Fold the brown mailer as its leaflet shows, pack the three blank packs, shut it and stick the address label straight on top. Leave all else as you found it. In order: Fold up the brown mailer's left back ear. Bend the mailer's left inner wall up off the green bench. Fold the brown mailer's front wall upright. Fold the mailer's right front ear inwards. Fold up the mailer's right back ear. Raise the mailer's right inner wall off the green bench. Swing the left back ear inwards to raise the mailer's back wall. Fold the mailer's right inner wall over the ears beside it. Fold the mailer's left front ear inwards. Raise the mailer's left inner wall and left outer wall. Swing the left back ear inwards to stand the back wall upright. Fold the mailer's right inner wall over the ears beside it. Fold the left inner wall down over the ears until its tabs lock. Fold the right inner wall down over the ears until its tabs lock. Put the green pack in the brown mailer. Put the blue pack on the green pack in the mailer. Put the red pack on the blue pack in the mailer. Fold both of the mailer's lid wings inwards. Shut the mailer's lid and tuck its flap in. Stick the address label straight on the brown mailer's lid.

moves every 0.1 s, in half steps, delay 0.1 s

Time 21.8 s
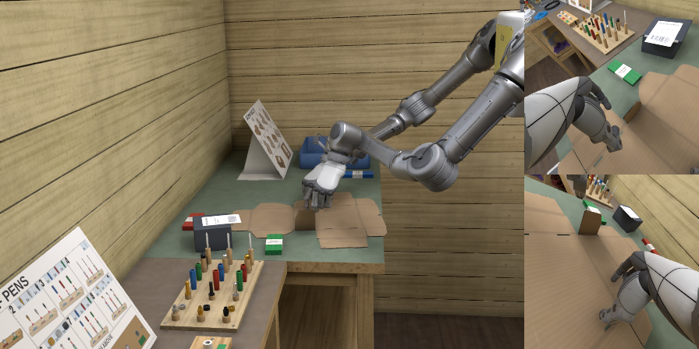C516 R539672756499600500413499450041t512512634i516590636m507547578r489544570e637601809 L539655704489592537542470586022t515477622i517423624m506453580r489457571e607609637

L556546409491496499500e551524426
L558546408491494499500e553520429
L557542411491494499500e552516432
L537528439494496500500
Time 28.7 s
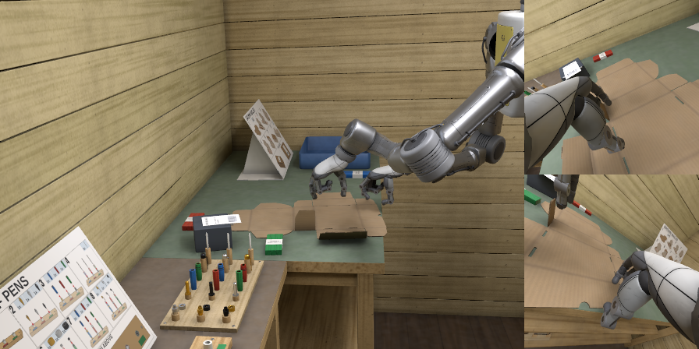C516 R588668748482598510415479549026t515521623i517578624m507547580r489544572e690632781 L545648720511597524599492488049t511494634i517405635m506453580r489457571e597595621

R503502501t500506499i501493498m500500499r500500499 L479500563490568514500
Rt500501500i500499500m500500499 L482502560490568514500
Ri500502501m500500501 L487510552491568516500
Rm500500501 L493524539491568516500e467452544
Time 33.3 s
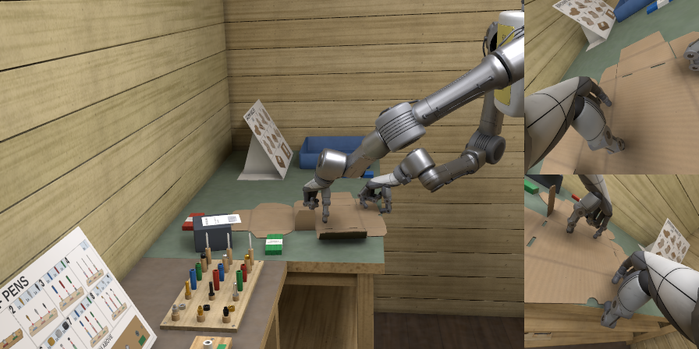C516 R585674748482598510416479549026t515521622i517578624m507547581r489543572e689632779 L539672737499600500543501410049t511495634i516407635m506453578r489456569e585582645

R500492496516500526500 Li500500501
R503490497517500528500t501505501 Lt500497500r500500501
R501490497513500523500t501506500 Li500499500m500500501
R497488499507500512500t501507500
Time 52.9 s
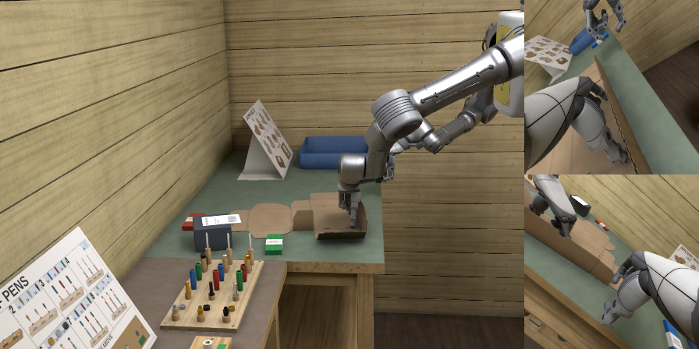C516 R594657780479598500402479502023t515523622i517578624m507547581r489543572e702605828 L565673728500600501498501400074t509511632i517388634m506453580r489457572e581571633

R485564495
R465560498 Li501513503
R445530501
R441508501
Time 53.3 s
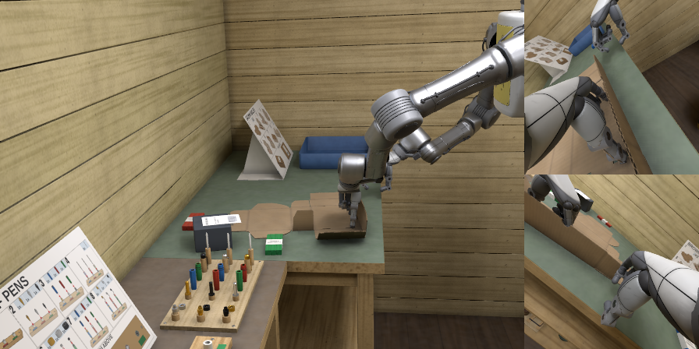C516 R590667780479598500402479502023t515523622i517578624m507547581r489543572e700610823 L565673728499600501498501400073t509511632i516390635m506453580r489457572e581571633

R445500497e445504497
R453496489
R460492485
R468490478i499500500
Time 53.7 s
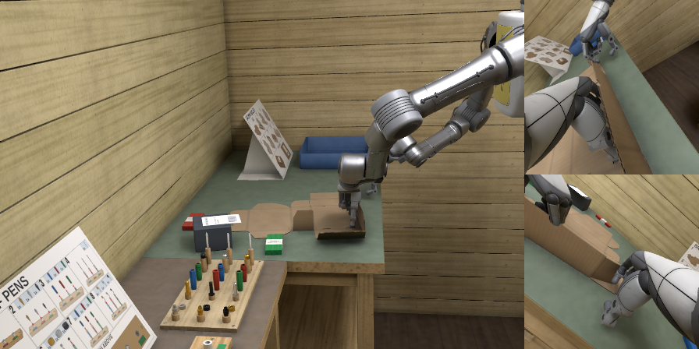C516 R578669779479598500402479502023t515523622i517577624m507547581r489543572e689612822 L565673728500600501498501400073t509510632i516390635m506453580r489457572e581572633

R472488470
R477486461
R483486455
R490488450i500501499
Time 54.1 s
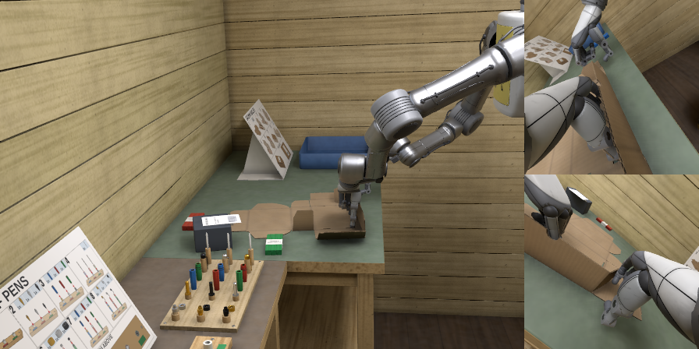C516 R572667774479598500402479503023t515523622i517577624m507547581r489543572e683614818 L565673728500600501498501400073t509510632i516390635m506453580r489457572e581571633

R498492448e478514476
R501494446
R505498445
R505504451
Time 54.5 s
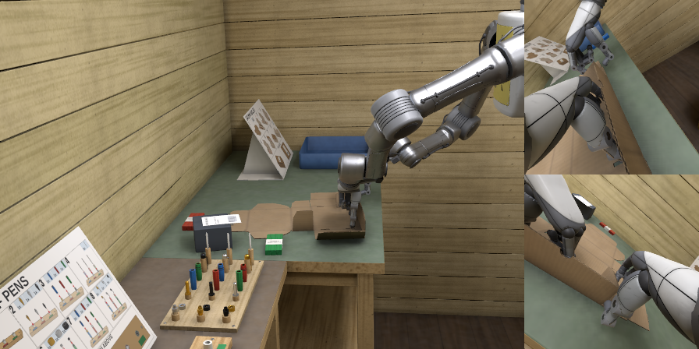C516 R571664764479598501402479503024t515523622i517578623m507547579r489543572e679617813 L565672728500600502498502400068t509508633i516395636m506453580r489457572e581571633

R503504469 Li501506501
R502504482
hold
Ri500499501
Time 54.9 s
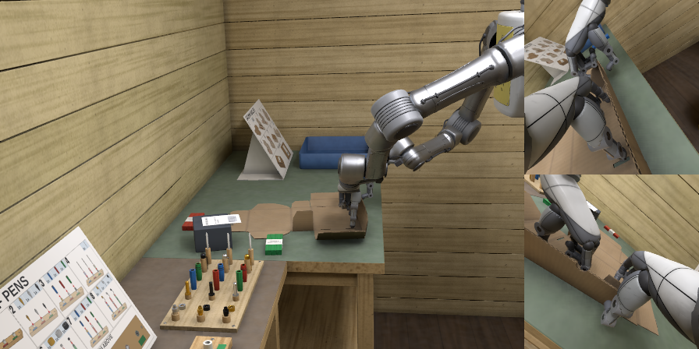C516 R571665756479598501402479503024t515523622i517579623m507547580r489543572e678620808 L565672728500600502498502400068t509508633i516394636m506453580r489457572e581572633

hold
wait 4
Rt500501500 Li502507502
Rt501505500
Li502508502
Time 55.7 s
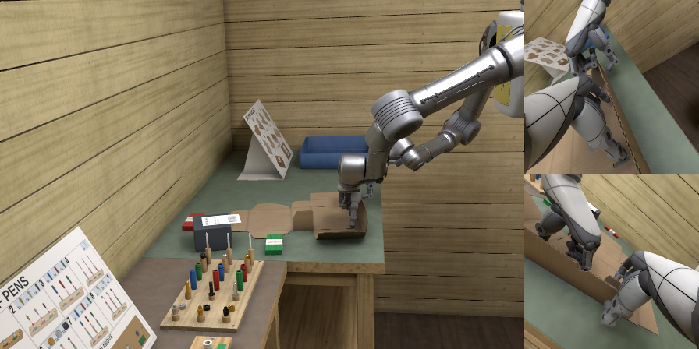C516 R571665756479598501402479502023t515524622i517578624m507547580r489543572e678620808 L565672728500600502498502400068t509508633i516394636m506453580r489457572e581572633

Rt501505500 Li501507501
Rt501505500 Li501506501
Rt501505500
Rt501505500
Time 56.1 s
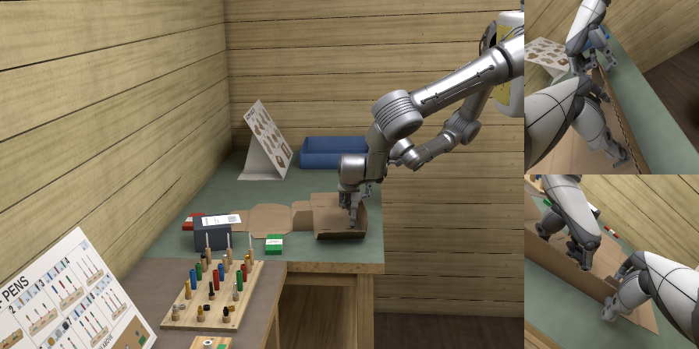C516 R571665756479598501402479502016t516530622i517578624m507547580r489543572e678620808 L565672728500600502498502400068t509508633i517394636m506453580r489457572e581572633

Rt501505500
Rt501505500
Rt501505500
Rt500506498i501492498m500500499r500500499
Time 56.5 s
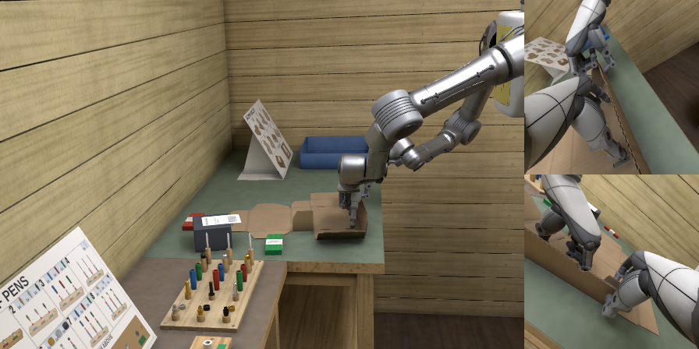C516 R572665756479598501402479502011t517536623i517578624m507547580r489543572e678620808 L565672728500600502498502400068t509508633i516394636m506453580r489457572e581572633

Rt501514494i503483494m500500497r500500497 Li502506501
Rt502522490i504477490m500500497
Rt502523490i503484493m500500497r500500497
Rt503527488i501492498m500500497r500500497
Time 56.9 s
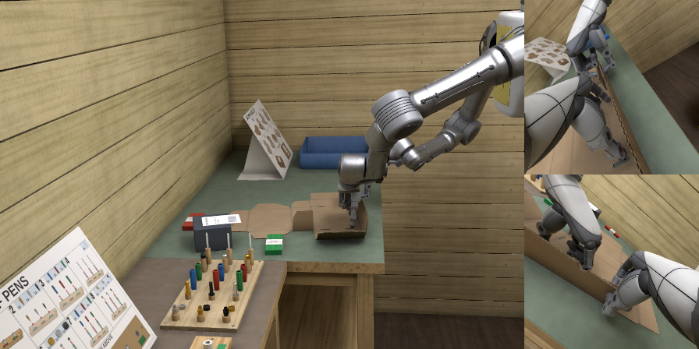C516 R572665756480598501402480502000t518538622i520560617m507549578r489544569e678620808 L565672728500600502498502400068t509508633i517394636m506453580r489457572e581572633

Rt503527488i500496501m500500497r500500497 Li501507502
Rt503527488m500500497r500500497 Li502508502
Rt503526487m500500497r500501497
Rt503523488m500500497r500501497
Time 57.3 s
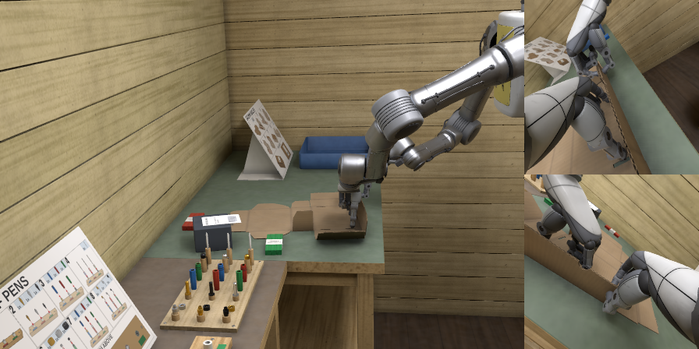C516 R572665756480598501402480502000t518542622i519563620m507550574r489544565e678620808 L565672728499600502498502400068t509508633i516394636m506453580r489457572e581572633

Rt502520489m500500497r500501497
Rt502519490
R497498499t501511495i501495498
R496498500t500501500i500499500m500500502r500500501
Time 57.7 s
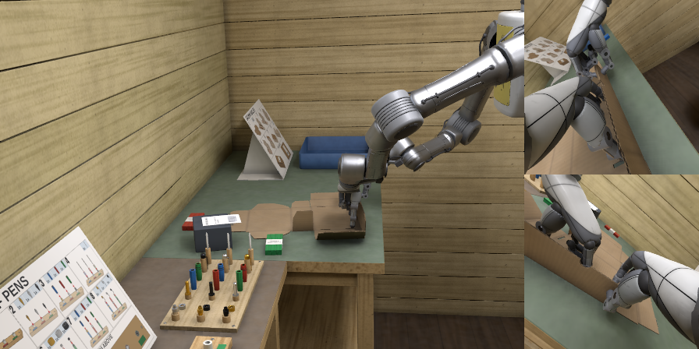C516 R572665756480598501402480503000t518543622i519565621m507550571r489545562e678620808 L565672728500600502498502400068t509508633i517394636m506453580r489457572e581572633

R491500499t500499500i500501500m500500502
R491500499
R494500500t500499500
R494500500i500501500
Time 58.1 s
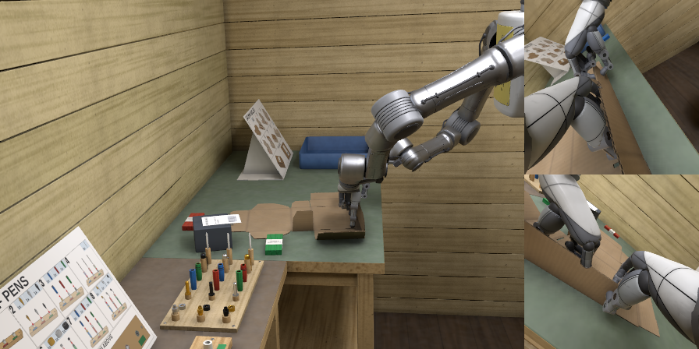C516 R570665756479598500402479502002t518541622i519566622m507550572r489545563e677620808 L565672728500600502498502400068t509508633i517394636m506453580r489457572e581572633

R492498501t499497500i499504500
R492496501t499491499i499508500m500498503r500499504
R494492500t499490499i499508501m500498504r500499506
R497484499t499492499i499507501m500499505r500499506
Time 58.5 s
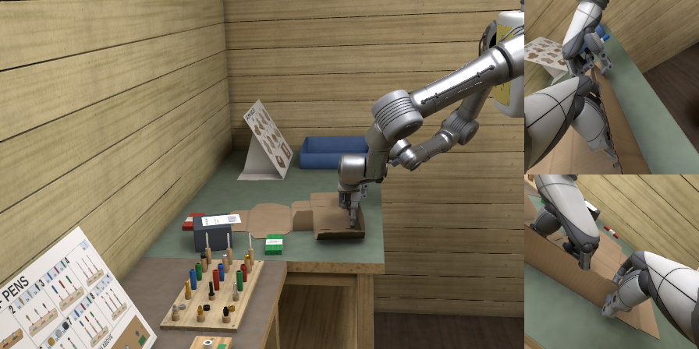C516 R569665756479598501402479502012t517533622i518573622m507549574r489544565e675620808 L565672728500600502498502400068t509508633i517394636m506453580r489457572e581572633

R500474500t499497500i499503502m500499505r500500505
R502466499t500499500i500497501r500500503e488488513
R502456499
R504448500i501494499
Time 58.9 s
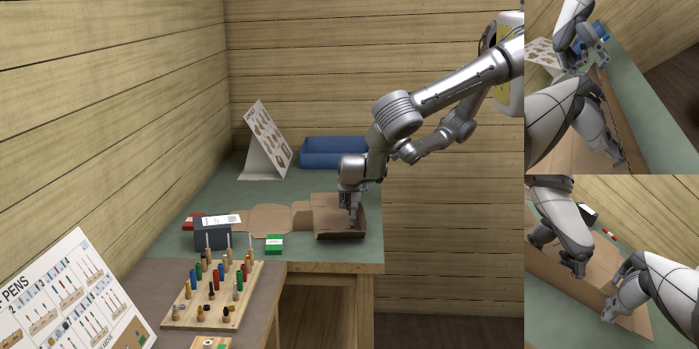C516 R569659756479598500402479502018t516527622i517575624m507547580r489544571e674619809 L565672728500600502498502400068t509508633i517394636m506453580r489457572e581572633

R506454500t500504500
R504474499t501510498i502491497m500500497r500500497 Li501508502
Rt500501500i500499500m500499500r500499500
Rt500502500i500498500m500500501r500500501
